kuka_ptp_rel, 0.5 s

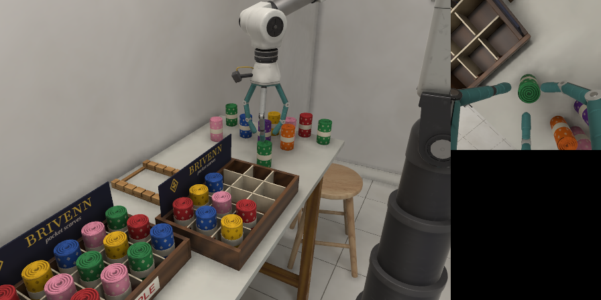R joints 82 52 -106 108 -102 71 -51, 422 -188 114, 0 0 -100, 34 -94 0, 54, tips 0 -33 199, 28 17 200, -29 17 199. Torso joints 490. Base. Camera 28 640 531, 48 -75 -46, -85 -53 -2

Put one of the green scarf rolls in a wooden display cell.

PTP_REL {A1 -0.07, A2 -0.17, A3 -1.04, A4 -0.67, A5 -0.19, A6 -1.11, A7 0.10}
GRIP(53.7)
SET_torso({t1 1.8})
